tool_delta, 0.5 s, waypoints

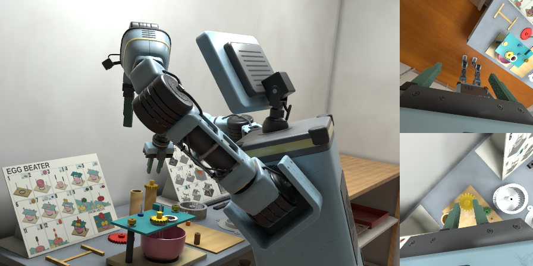R -137 528 2235, -16 93 33, 90 0 43, 30. L -140 213 1436, 0 100 0, 26 0 97, 110. Base. Camera 1544, 1 16 99, 100 -9 0

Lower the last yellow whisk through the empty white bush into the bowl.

R499499511500501500500 L499500499 B500500500
